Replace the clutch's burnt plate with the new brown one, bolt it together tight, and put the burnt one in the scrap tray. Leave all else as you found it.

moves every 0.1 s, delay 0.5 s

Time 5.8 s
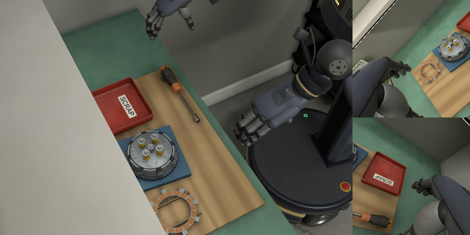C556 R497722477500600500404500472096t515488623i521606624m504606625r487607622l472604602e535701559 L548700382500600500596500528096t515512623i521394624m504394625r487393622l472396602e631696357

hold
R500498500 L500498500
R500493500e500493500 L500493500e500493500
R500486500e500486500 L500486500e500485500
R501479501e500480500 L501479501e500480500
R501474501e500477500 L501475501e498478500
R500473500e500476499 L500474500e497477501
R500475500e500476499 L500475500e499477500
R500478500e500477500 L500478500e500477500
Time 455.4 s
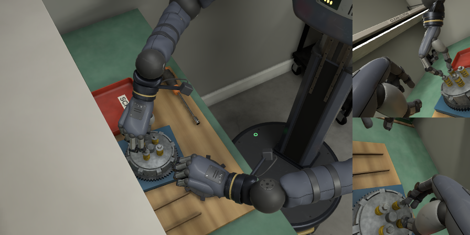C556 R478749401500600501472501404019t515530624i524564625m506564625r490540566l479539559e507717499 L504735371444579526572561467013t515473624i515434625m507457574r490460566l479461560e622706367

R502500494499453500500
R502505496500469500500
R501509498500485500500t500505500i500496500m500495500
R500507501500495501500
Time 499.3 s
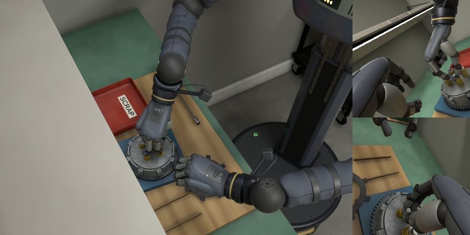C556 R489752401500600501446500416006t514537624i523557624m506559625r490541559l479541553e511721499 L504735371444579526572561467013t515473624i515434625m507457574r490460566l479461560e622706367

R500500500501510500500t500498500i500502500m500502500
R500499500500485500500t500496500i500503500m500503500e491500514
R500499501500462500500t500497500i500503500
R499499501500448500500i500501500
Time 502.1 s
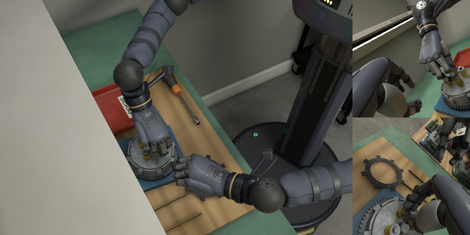C556 R489752400500600501546501411006t514536624i523555625m506559625r490540563l479539557e498708495 L504735371444579526571561467013t515473624i515434625m507457574r490460566l479461560e622706367

R501502500500561500500l500501498
R500502500500562500500
R500502500500562500500r499501499
R501502501501555501500
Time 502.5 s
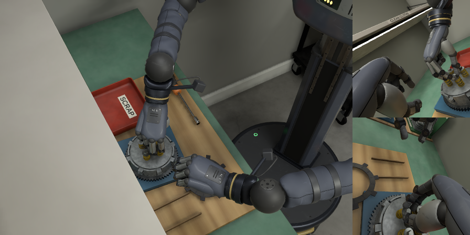C556 R489752400500600501472501404005t514536624i523555625m506559626r490540559l479539554e505716501 L504735371444579526572561467013t515473624i515434625m507457574r490460566l479461560e622706367

R501502501501543501500r500501499l500501499
R501502501500527500500
R501502501500513500500
Rr499501499l500501500
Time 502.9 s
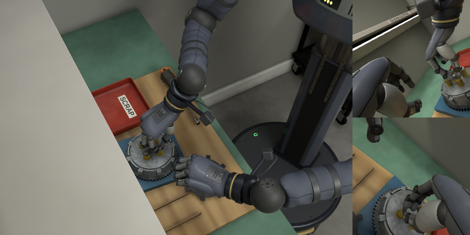C556 R489752400501600500409501459005t514537624i524555625m506559626r490541557l479540552e520727488 L504735371444579526572561467013t515473624i515434625m507457574r490460566l479461560e622706367

hold
hold
R500501501t501507498i499497499m500495498
R500501501499498500500t500499500i500499500m500499500r501500500e496500504
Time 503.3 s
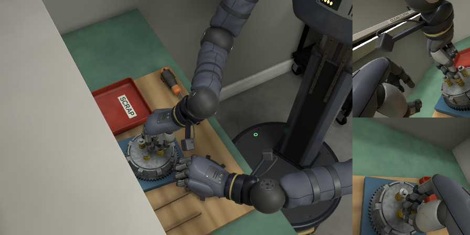C556 R489752400500600500402500520005t515537624i524556625m506559626r490542556l478541551e530727471 L504735371444579526572561467013t515473624i515434625m507457574r490460566l479461560e622706367

R500500501499489500500t500498500i500502500m500502500l500499500e492501514
R500499501499476500500t500497500i500503500m500503500
R500499500499460500500t500496500i500504500m500505500
R499499500499447500500i500504500m500503500
R499499501500440500500t500497500r500499502l501499502e466488552
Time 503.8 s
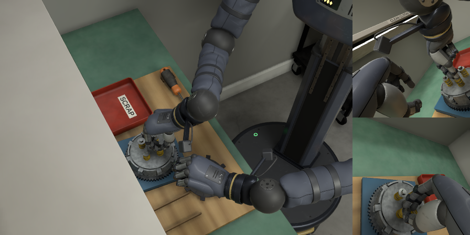C556 R489752400500600501403500523005t515537624i524556625m506559626r489543556l478542551e530727470 L504735371444579526572561467013t515473624i515434625m507457574r490460566l479461560e622706367

R500499501499439500500i500502500m500500499r500498506l501499505
R500499500499439499500m500499499r499499505l501499504
R500499500499440499500i500501501r499499503
R499498500498443499500r500500502l500500502
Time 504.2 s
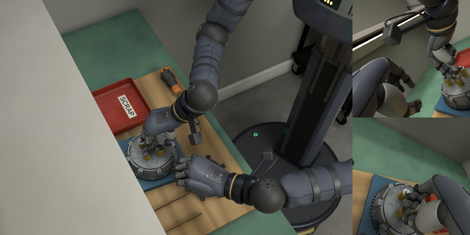C556 R489752400500600500401500489012t515534624i524559625m506562626r490543556l478541551e525728479 L504735371444579526571562467013t515473624i515434625m507457574r490460566l479461560e622706367

R499498500498446499500r500500502
R498498499499447499500r500500502
R498498499499447499500r500500502l500500502
R499498499499446499500r500500502
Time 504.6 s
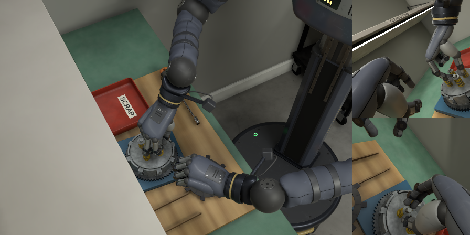C556 R490752401500600502445501416016t515531624i524562625m506563625r490541561l478540555e511721498 L504735371444579526572561467013t515473624i515434625m507457574r490460566l479461560e622706367

R500499499499443500500r500500502
R501500499499446500500t500505500i500493499m500496500r500499502l501499502
R501501499499457500500
R500501500500477500500i500495500m500496500r500500501
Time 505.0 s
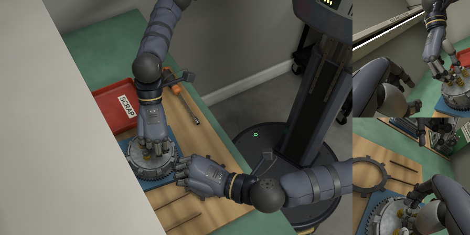C556 R489752401500600501523501403017t515531624i524562626m506563625r490541563l478540557e499709499 L504735371444579526572561467013t515473624i515434625m507457574r490460566l479461560e622706367

R500501500500503500500t500501500i499500500m499500500
R500502500500527500500t500506498i499498499m500498499r500500499l500500499
R500502501500546500500t501512496i499496498m500496498r500500497l500500497
R500501501500556500500t502515495i499494498m500494498l501500497
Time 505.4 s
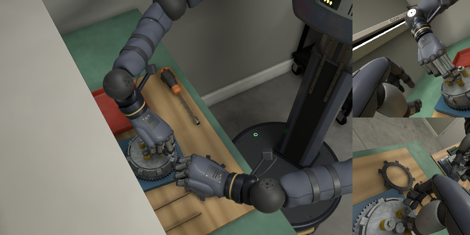C556 R489752400500600500586500448015t515532624i524561626m506562625r490540565l478539559e496703482 L504735371444579526572561467013t515473624i515434625m507457574r490460566l479461560e622706367

R501501501500556500500r500500497l501501497
R501501500500553500500r500500497l501501497e510514536
R501502500500552500500i499494498m500493497r500500497
R501502500500552500500r500500497l500500498
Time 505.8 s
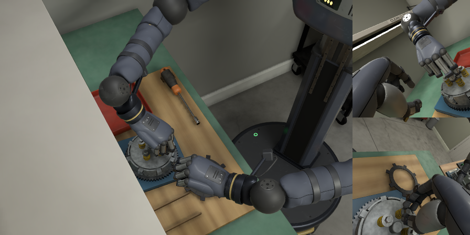C556 R489752400500600500587500451009t515534625i523556625m506559625r490540566l479539560e496703481 L504735371444579526572561467013t515473624i515434625m507457574r490460566l479461560e622706367

R501502500500553500500r500500497l500500498e524524503
R501502500500556501500
R501502500500559501500r500501498l500501498
R501502500500561500500
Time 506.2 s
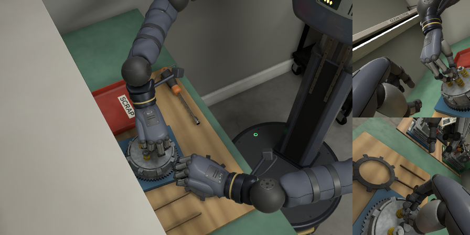C556 R489752400500600501527501404005t513537624i523555625m506559625r490540562l479540556e498709499 L504735371444579526572561467013t515473624i515434625m507457574r490460566l479461560e622706367

R501502500499562500500
R501502500500562501500r499501499l500501499
R501501500500555501500t502506498i499497499m499496498r500500499
R501501500500542500500t499500500i499500500m500499500r500500501l500500501e519499461
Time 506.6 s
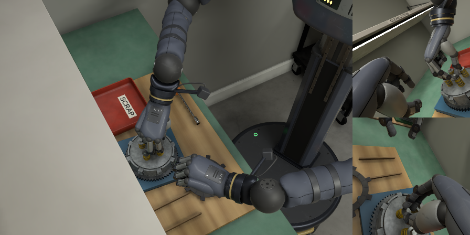C556 R489752400500600501453501412005t513537624i524555625m507559625r490540559l479540553e507718500 L504735371444579526572561467013t515473624i515434625m507457574r490460566l479461560e622706367

Rt500498500i500501500m500501500r500500501l500499501
R501499501500495500500t500497500i500503500m500503500
R500499501500471500500t501496500i500504500m500504500
R499499500500453500500t500498500i500503500
